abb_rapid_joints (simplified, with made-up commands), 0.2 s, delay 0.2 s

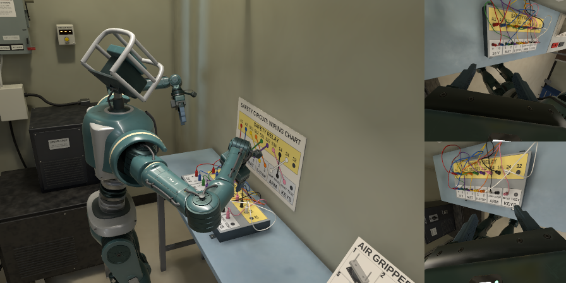R joints 79 75 -70 125 106 -72 33, 382 -212 1120, 14 48 -87, 29 -86 -43, 80. L joints 112 85 -103 104 124 -86 9, 384 345 1145, 1 -53 -85, -20 -83 52, 80. Torso joints 489. Base. Camera -130 -1184 1774, 37 83 -42, 92 -39 3
T_ROB_R: MoveAbsJ [78.8,75.4,-70.0,125.1,105.5,-71.8,33.3], v10, fine, tool0;
T_ROB_R: g_MoveTo 79.7;
T_ROB_L: MoveAbsJ [112.2,84.9,-103.2,104.4,123.8,-86.1,9.2], v10, fine, tool0;
T_ROB_L: g_MoveTo 80.3;
Set_torso [489.3];
Set_base [0.0,0.0,0.0];

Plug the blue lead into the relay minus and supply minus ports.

T_ROB_R: MoveAbsJ [78.0,82.6,-66.7,110.2,118.9,-84.4,15.8], v300, fine, tool0;
T_ROB_L: MoveAbsJ [112.2,84.9,-103.2,104.4,123.8,-86.1,9.3], v10, fine, tool0;
Set_base [-0.1,-0.1,0.0];
